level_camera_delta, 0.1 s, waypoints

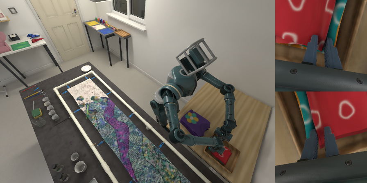R 655 985 226, 38 92 0, 62 -25 -74, 14. L 729 990 289, -4 94 -35, -63 24 74, 14. Base. Camera 1830, 3 76 64, 100 -3 0

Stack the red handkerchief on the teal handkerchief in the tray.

R497500503503500503500 L498499503503500503500 B500500500
